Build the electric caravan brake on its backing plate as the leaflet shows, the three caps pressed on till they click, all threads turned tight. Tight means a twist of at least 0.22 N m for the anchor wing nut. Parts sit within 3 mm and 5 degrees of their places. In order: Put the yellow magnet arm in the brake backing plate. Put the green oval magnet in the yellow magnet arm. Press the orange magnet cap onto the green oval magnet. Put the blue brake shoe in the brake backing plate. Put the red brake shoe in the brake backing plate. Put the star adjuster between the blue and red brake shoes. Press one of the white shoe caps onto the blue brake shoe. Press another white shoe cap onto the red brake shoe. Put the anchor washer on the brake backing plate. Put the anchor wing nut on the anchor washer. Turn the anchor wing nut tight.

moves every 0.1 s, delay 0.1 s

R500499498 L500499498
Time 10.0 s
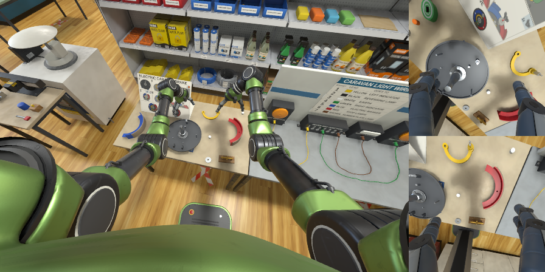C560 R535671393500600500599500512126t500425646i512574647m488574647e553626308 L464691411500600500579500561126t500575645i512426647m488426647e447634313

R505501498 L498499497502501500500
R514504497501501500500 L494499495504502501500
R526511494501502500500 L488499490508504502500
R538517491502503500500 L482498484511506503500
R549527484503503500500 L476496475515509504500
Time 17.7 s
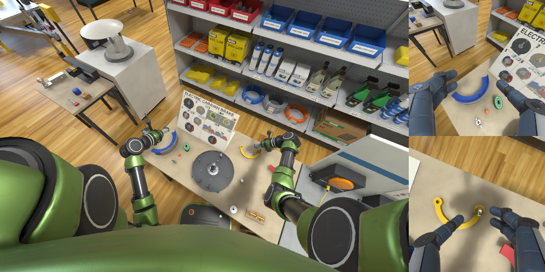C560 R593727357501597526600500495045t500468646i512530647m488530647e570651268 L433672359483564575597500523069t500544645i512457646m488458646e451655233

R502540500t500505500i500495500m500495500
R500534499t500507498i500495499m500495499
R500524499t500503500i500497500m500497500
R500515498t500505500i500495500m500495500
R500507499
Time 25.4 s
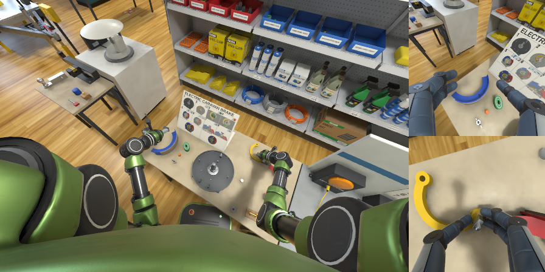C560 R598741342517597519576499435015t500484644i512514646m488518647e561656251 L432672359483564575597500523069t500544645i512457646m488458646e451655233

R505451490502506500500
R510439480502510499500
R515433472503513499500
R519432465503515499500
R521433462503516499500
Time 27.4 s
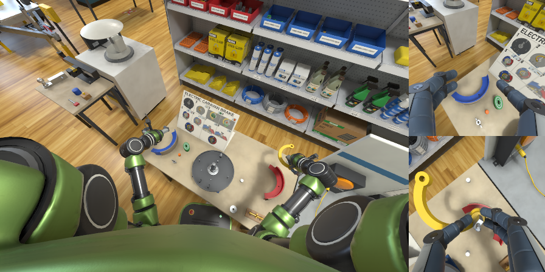C560 R615692314527595517545503411014t500484644i512514646m488518647e545656232 L432672360483564575597500523069t500544645i512457646m488458646e451655234

Rm500475488 B500518496
B500526494
B500533493
B501540492
B501546490
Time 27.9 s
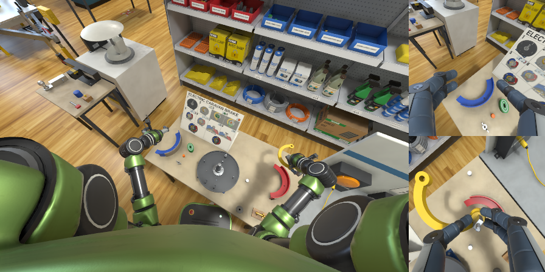C560 R614692314527595517545503411014t500484644i512514646m488518647e546656231 L432672360482564575597500523069t500544645i512457646m488458646e452655233

B501551488
B501556487
B501561487
B501565486
B501567485
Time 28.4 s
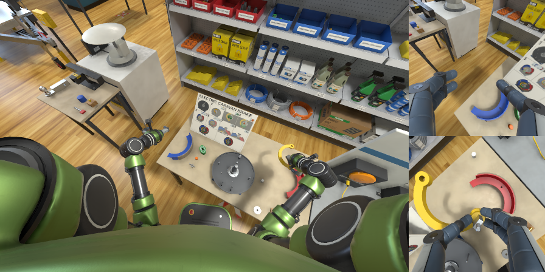C560 R614692314527595517545503411014t500484644i512514646m488518647e548656231 L432672360482564575597500523069t500544645i512457646m488458646e453655233

B501569485
B501571485
B501571484
B501571484
B501570485
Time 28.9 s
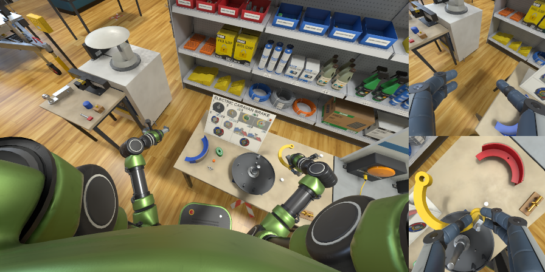C560 R615692314527595517545503411014t500484644i512514646m488518647e549656231 L433672360483564575597500523069t500544645i512457646m488458646e455655233

B501568485
Rt500523489m500474487 B501564486
B501561487
B501557488
B501552488
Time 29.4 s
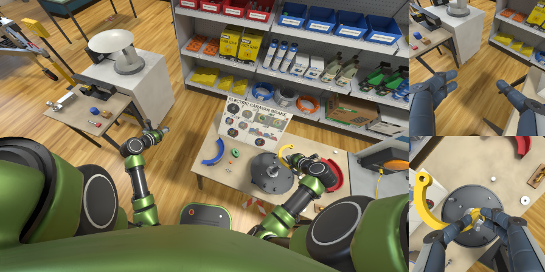C560 R615692314527595517545503411014t500484644i512514646m488518647e549656231 L433672360483564575597500522069t500544645i512457646m488458646e454655233

B501545489
B501539491
B500533493
B500526495
B500519496
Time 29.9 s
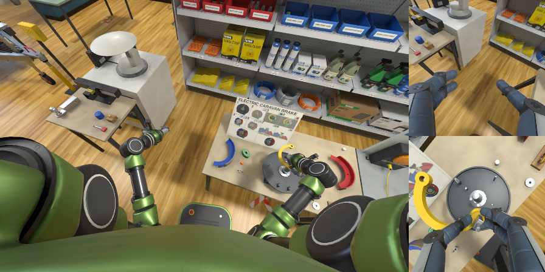C560 R615692314527595517545503411014t500484644i512514646m488518647e548656231 L433672359483564575597500522069t500544645i512457646m488458646e453655233

B500511497
R502499499
hold
hold
hold
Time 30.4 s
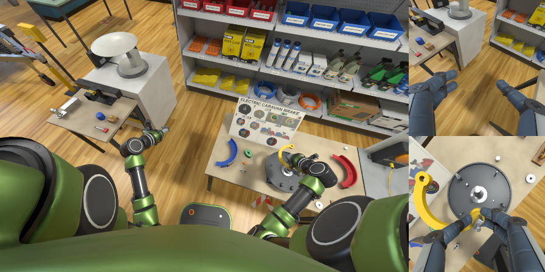C560 R615692314527595517545503411014t500484644i512514646m488518647e545656232 L433672359483564575597500522069t500544645i512457646m488458646e451655233

hold
hold
R501501496500501500500
R505507493499501501500
R511520489498503502500
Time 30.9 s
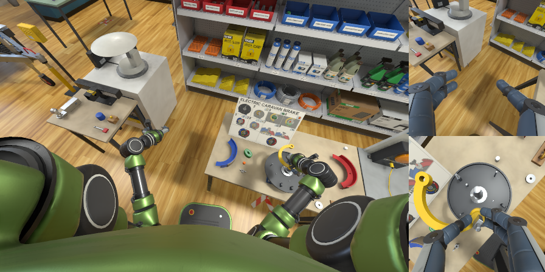C560 R615692314527595517544503410014t500484644i512514646m488518647e546656232 L433672359483564575597500523069t500544645i512457646m488458646e451655234

R515533486497504503500
R517544484496505504500
R517549483495505504500
R514546486496505504500
R510539489496504503500
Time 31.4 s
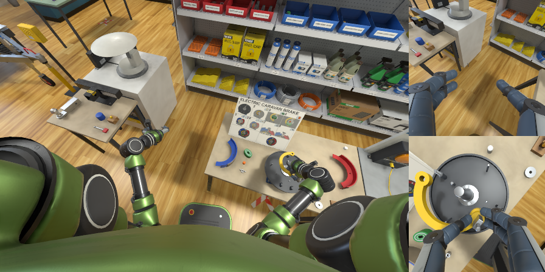C560 R621707309523597510539500408014t500484644i512514646m488518647e546656234 L432672360483564575597500523069t500544645i512457646m488458646e451655234

R506529493498503502500
R503521495
hold
R499505498
R499500499
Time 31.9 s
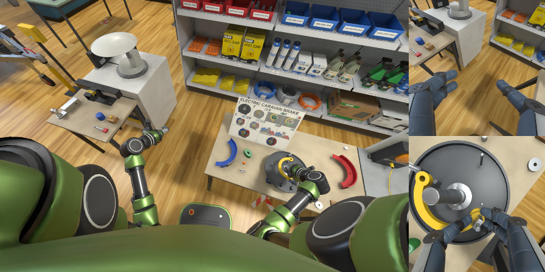C560 R623718307521597506537498407014t500484644i512514646m488518647e548657235 L432672359483564575597500523069t500544645i512457646m488458646e451655234

hold
hold
R500503499t500523490i500482493m500473486
R501508499
R501512499
R502512499
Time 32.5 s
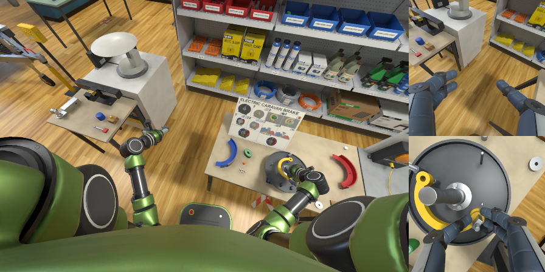C560 R623719307521597506536498407015t500483645i512514646m488517647e549657236 L432672360483564575597500523069t500544645i512457646m488458646e451655234

R501511499
R500509499
R499510499
R499510499
R499511499
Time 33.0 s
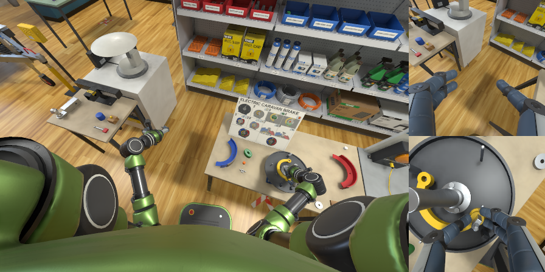C560 R624724307521597506536498407015t500483645i512513646m488517647e549657236 L432672359483564575597500523069t500544645i512457646m488458646e451655234

R499511499
R499511499
R499509499
hold
R500502499
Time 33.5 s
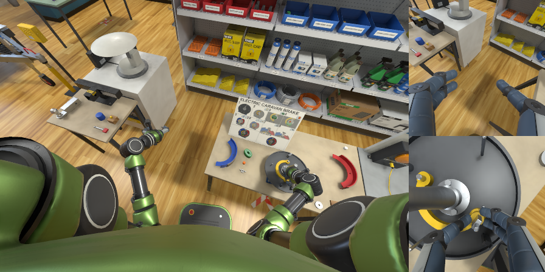C560 R624729307521597506536498407015t500483645i512513646m488517647e550657237 L432672359483564575597500523069t500544645i512457646m488458646e451655234

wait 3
Rt500513495i500492497m500486494
R499499499t500500501i500499500m500499500
R499498499t500498500i500501500m500502500
R499498499t500497500i500502500m500503500
R499493499t500497499i500503499m500505500
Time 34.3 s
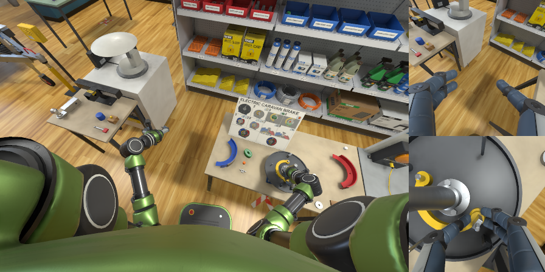C560 R624729307522597507536498407017t500481646i512515647m488517647e550657237 L433672360483564575597500523069t500544645i512457646m488458646e451655234

R498485499t500501500i500499500m500501500
R496469500500500499500t500493500i500509500m500507500
R491457504501499498500t500484500i500517500m500514500
R476457518502498496500t500476500i500525500m500522500
R462465533503497494500t500474500i500527500m500526500
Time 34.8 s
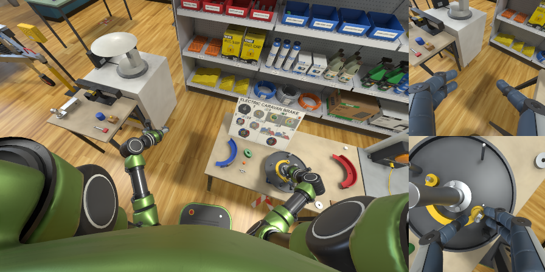C560 R623722307522597507537498407034t500473645i512524647m488526647e548657235 L432672360483564575597500523069t500544645i512457646m488458646e451655234

R449481546504497493500
R443495553504496492500
R440507556505496492500t500497500
R439514557505496492500i500502500
R440519557506496492500
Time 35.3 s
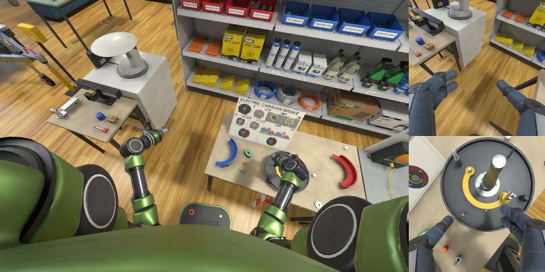C560 R605715324531594511540498408085t500448646i512550647m488551647e548656230 L433672360483564575597500523069t500544645i512457646m488458646e451655234

R441523556506495492500
R444526553506495492500
R448526548505495493500
R457525539505496495500
R466523530504497496500
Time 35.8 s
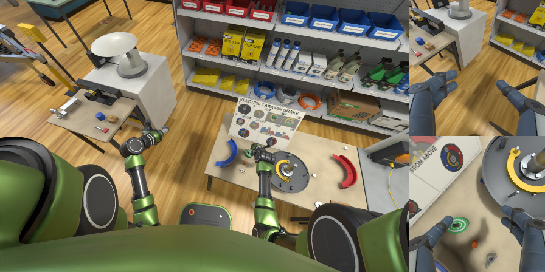C560 R584723345541589519545499411086t500448646i512551647m488551647e553657235 L433672360483564575597500523069t500544645i512457646m488458646e451655234

R477520520503498497500
R485516513
R492511506501499499500
hold
hold
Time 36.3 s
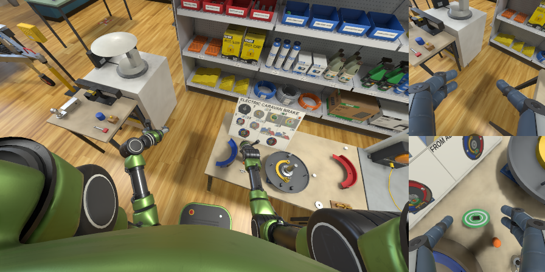C560 R574731354544587523547499412086t500448646i512551647m488551647e554657243 L433672359483564575597500523069t500544645i512457646m488458646e451655233

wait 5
R501500499
hold
hold
hold
R500506499
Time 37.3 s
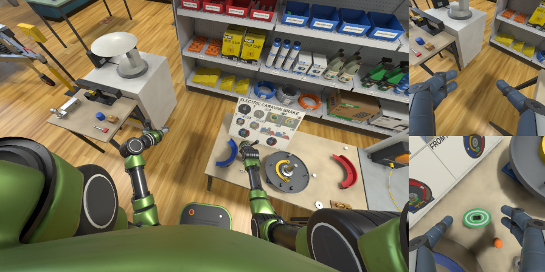C560 R574732354544587523548500412086t500448646i512551647m488551647e554657243 L433672359483564575597500523069t500544645i512457646m488458646e451655233

R500512499t500504500i500496500m500497500
R500521499t500505500m500496500
R501526500501500500500i500496500
R501525500t500504500i500496500m500496500
R501520499i500498500m500498500
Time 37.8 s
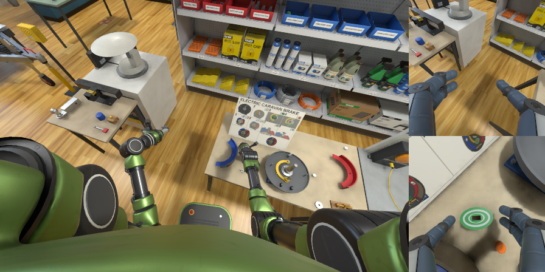C560 R574738354544587524548500412078t500452646i512547647m488548647e555657245 L433672359483564575597500523069t500544645i512457646m488458646e451655233

R500512499t500512499i500491499m500491499
R500506499t500506500i500494500m500494500
Rt500512500i500488500m500488500
Rt500497500i500488500m500488500
Ri500492500m500493500
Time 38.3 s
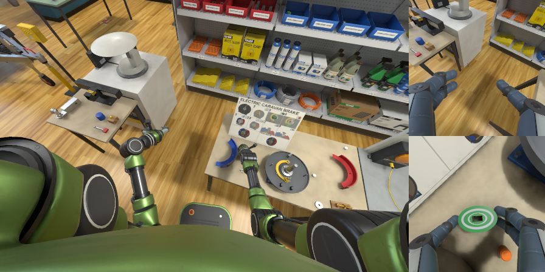C560 R574742354544587524548500412060t500461646i512538647m488539647e555656248 L433672359483564575597500523069t500544645i512457646m488458646e451655233

Rt500512498i500494499m500493499
Rt500528494i500489497m500489497
Rt500535490i500484496m500483496
Rt500531491i500481495m500480495
Ri500477495m500475495
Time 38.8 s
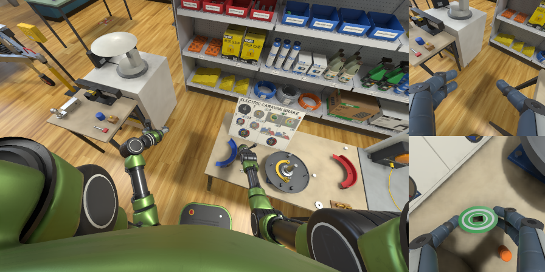C560 R574743354544587524548500412056t500464644i512537646m488539646e555656248 L433672359483564575597500523069t500544645i512457646m488458646e451655233

Ri500476495
hold
R500498499
R500492499
R501483498
R506467493500496500500
R514453485500490500500
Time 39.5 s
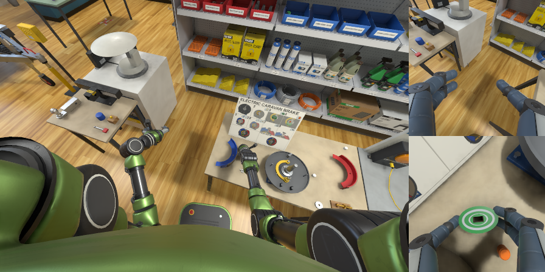C560 R574741354544587524548500412056t500464644i512537647m488539646e555656247 L433672359483564575597500523069t500544645i512457646m488458646e451655233

R526444472500485500500
R537442461500481500500
R546445452501478500500
R551450448501477499500
R554455445501477499500
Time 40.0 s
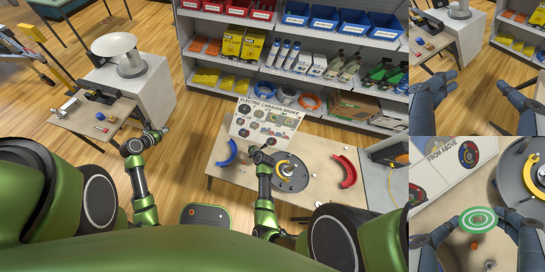C560 R585722344538587531563500422056t500464644i512537647m488539646e552656231 L433672359483564575597500523069t500544645i512457646m488458646e451655233

R556460443501477499500
R558466441501477499500
R560472439500477499500
R560481440500478500500
R557490443499480500500
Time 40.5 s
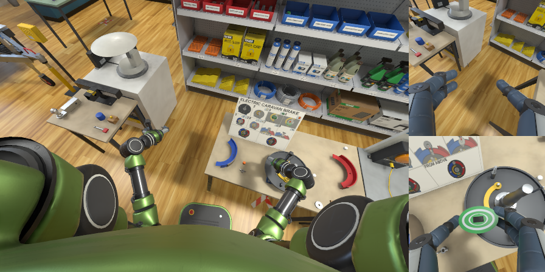C560 R606708322527586543584500445056t500464644i512537647m488539646e544656230 L433672360483564575597500522069t500544645i512457646m488458646e451655234

R546504453499483500500
R533515465499487500500
R519521478499491500500
R510520488
R504514494
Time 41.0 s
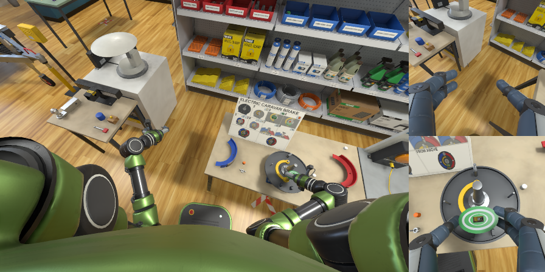C560 R623709306517586548594501466056t500464644i512537647m488539646e551657238 L432672360483564575597500522069t500544645i512457646m488458646e450655234

R500507497
hold
hold
hold
hold
hold
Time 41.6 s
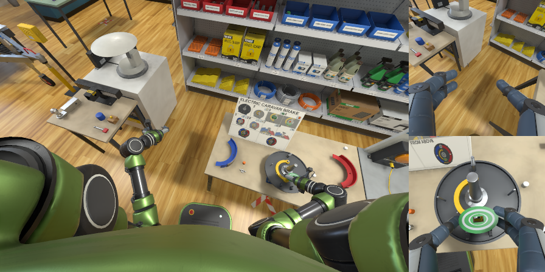C560 R624713305516586548594500467056t500464644i512537647m488539646e552657239 L432672359483564575597500523069t500544645i512457646m488458646e451655234

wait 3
R498501501499501499500
R498505502498501499500
R497508503
R497508503498501500500
R498507502
R499507501t500528493i500476494
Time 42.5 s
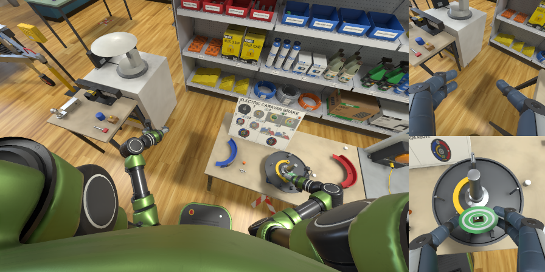C560 R623716306517587545594499466056t500464644i512537647m488539646e552657239 L432672359483564575597500523069t500544645i512457646m488458646e451655234

R499508500
R499508499
R499509499
R499510498
R499510498
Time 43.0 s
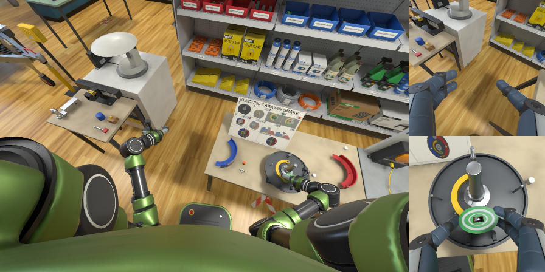C560 R623720307517588545594499466056t500464644i512536646m488538646e553657239 L432672360483564575597500523069t500544645i512457646m488458646e451655234

R499510498
R499509499
R500507499
hold
hold
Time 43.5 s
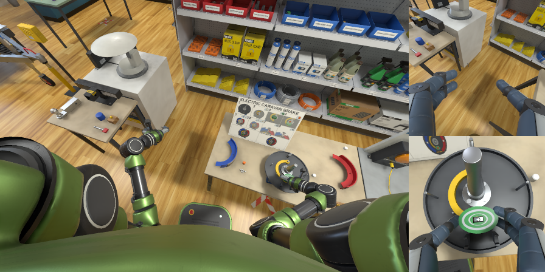C560 R623724306517588545594499466056t500464644i512536646m488538646e554657239 L432672360483564575597500523069t500544645i512457646m488458646e451655234

hold
hold
R499499499t500514498i500488498m500487498
R499498499t500499500i500499500m500499500
Rt500499500i500501500m500501500
R499497499t500498500i500503500m500503500
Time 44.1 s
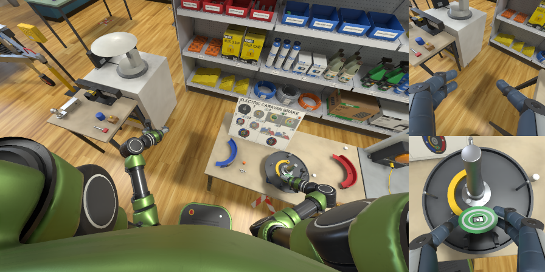C560 R623724307517588545594499466058t500462645i512537647m488539646e554657240 L432672360483564575597500523069t500544645i512457646m488458646e451655234

R498493498t500497500i500504500m500504500
R497486496t500493500i500507500m500507500
R494473496498499500500m500505500
R487463500497498500500m500502500
R470466512494495501500t500498501i500501500
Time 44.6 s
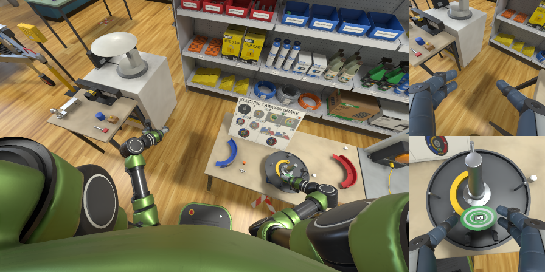C560 R623720306517588545594499466071t500456645i512544647m488546647e553657239 L432672360483564575597500523069t500544645i512457646m488458646e451655234

R452478525492494502500m500499500
R439494534490492503500
R432507539490492503500t500505500i500496500m500496500
R431517539489491503500t500512500i500488500m500488500
R431523539489491503500t500512500i500488500m500488500
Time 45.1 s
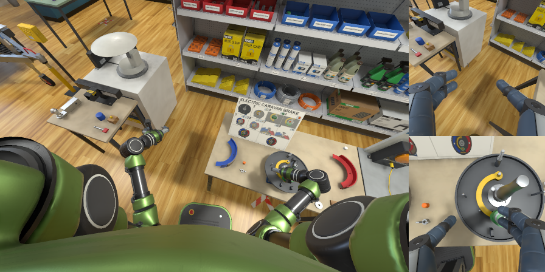C560 R606713315512593536596497474072t500455646i512544647m488545647e549657236 L433672360483564575597500523069t500544645i512457646m488458646e451655234

R432527539489491503500t500512500i500488500m500488500
R433531538490491504500t500504500i500497500m500497500
R438532535490492504500t500508498i500494499m500494499
R444532532491493503500t500504500i500496500m500497500
R455529526493494503500t500504500i500495500m500495500
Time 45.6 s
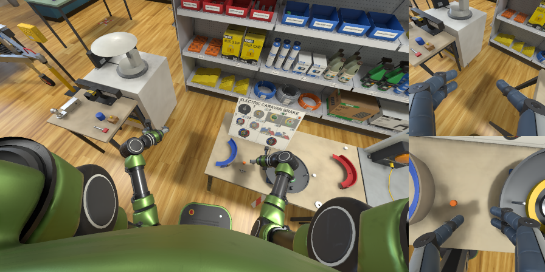C560 R580724330506597522599498485045t500469645i512531647m488532646e554657239 L433672360483564575597500523069t500544645i512457646m488458646e451655234

R464526520494495502500t500502500i500498500m500498500
R476521513496496502500t500513497i500490498m500490498
R485517508497497502500t500500501i500499500m500498500
Rt500497501
R496506501
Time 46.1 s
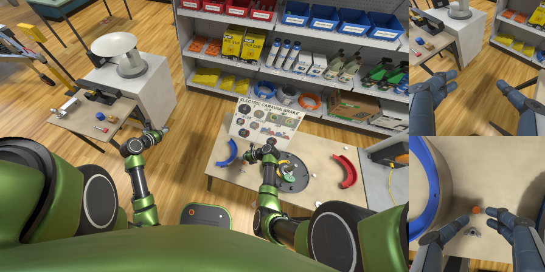C560 R566734337502599514600499492027t500479644i512523646m488523645e557656248 L433672359483564575597500523069t500544645i512457646m488458646e451655233

hold
R499500499
hold
hold
R500504499
R501509499t500504500i500496500m500496500
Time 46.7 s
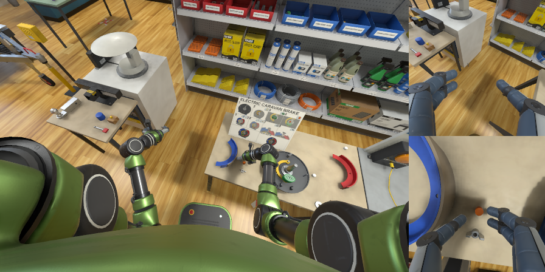C560 R565735338501599513600500493036t500473646i512526646m488526646e557656250 L433672359483564575597500523069t500544645i512457646m488458646e451655233

R501516500t500505500i500495500
R501520500501500500500t500505500m500496500
R500519499t500503499i500498500
R500515499t500507498i500495499m500495499
R500510499t500505500i500496500m500496500
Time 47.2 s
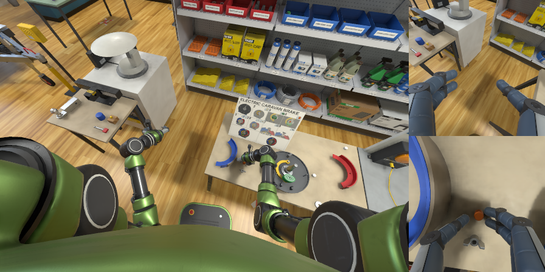C560 R565742338501599514600500493025t500478645i512521646m488521646e558656251 L433672359483564575597500523069t500544645i512457646m488458646e451655233

Rt500503501i500496501m500496501
R500502499t500502501i500496501m500497501
Rt500504500i500495500m500496500
Rt500505500i500494500m500494500
Rt500505500i500494500
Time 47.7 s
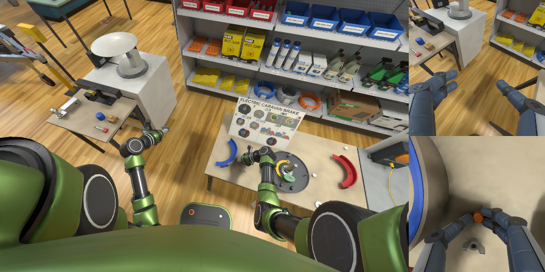C560 R565744338501599514600500493013t500485645i512515647m488516647e558656252 L433672359483564575597500523069t500544645i512457646m488458646e451655233

Rt500501500i500499500m500499500
Rt500507497i500495497m500495497
Rt500512494i500490495m500491495
Rt500516492i500487494m500488494
Rt500514493i500489495m500488495
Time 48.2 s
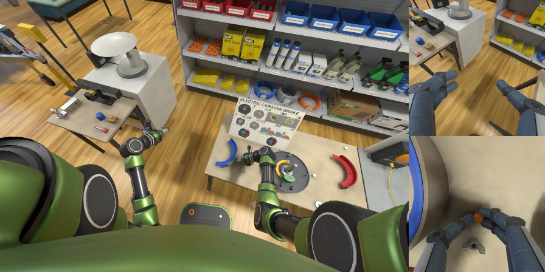C560 R565744338501599514600500493008t500487645i512512646m488514646e558656252 L433672359483564575597500523069t500544645i512457646m488458646e451655233

Ri500488495m500488496
R500498499
R500492499
R502483498500501500500
R512470493500504500500
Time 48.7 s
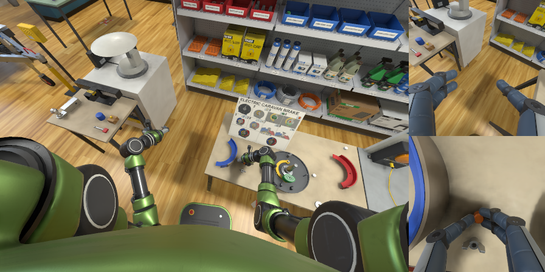C560 R565743338501599514600500493007t500488644i512512646m488514646e558656252 L433672359483564575597500523069t500544645i512457646m488458646e451655233

R526460485500508500500
R543455475500513500500
R557454468500516500500
R566457463500518500500
R570459461499518499500
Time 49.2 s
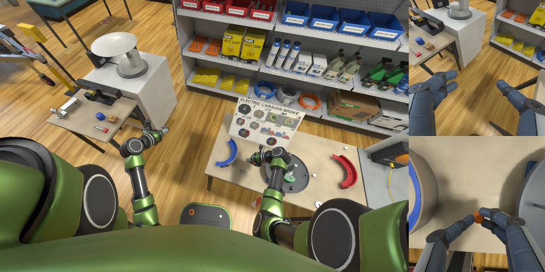C560 R579727331502599514598501479007t500488644i512512646m488514646e556657244 L433672359483564575597500523069t500544645i512457646m488458646e451655233

R573461459499518499500
R573464459499519499500
R573467459499518499500
R571471460499518499500
R563480464499515499500
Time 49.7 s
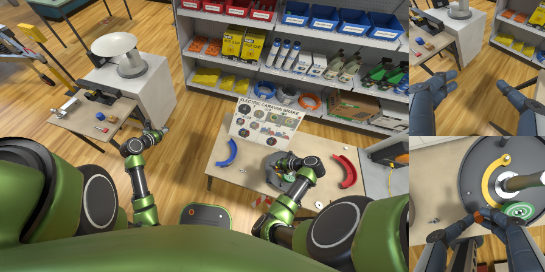C560 R607713316506599513590501456007t500488644i512512646m488514646e556657241 L433672360483564575597500522069t500544645i512457646m488458646e451655234

R552490470499513500500
R535501480
R519508489t500512495m500487494
R507509495500502499500
hold
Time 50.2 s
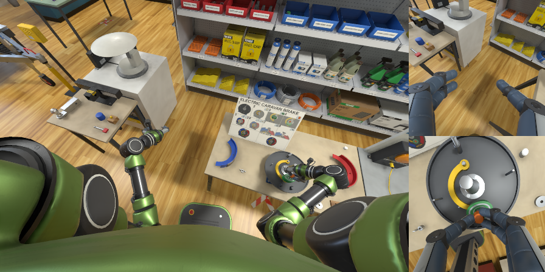C560 R623711307507599512583501445007t500488644i512512646m488513646e561656244 L432672360483564575597500523069t500544645i512457646m488458646e450655234

R500502498500501499500
hold
hold
hold
R500502500498500498500
R499504500496500496500
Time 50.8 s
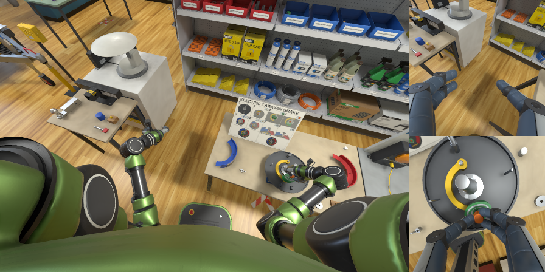C560 R623712307508599511583500444007t500488644i512512646m488513646e561656244 L432672360483564575597500523069t500544645i512457646m488458646e451655234

R499506500495500495500
R499506500495500495500
R499506500
R499507500
R499508499
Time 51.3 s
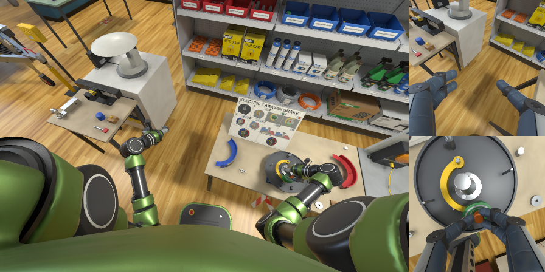C560 R624715307514599506582492444007t500488644i512512646m488513646e560656244 L433672359483564575597500523069t500544645i512457646m488458646e451655234

R499508499
R500509499
R500509499
R500508499
R500507499
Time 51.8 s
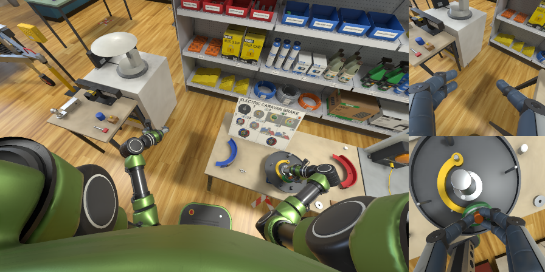C560 R623718307514599505582492444007t500488644i512512646m488513646e560656244 L432672360483564575597500523069t500544645i512457646m488458646e451655234

hold
hold
hold
R500501499t500509497i500491497m500491497
R500499499t500503499i500497499m500497499
Rt500499500i500501500m500501500
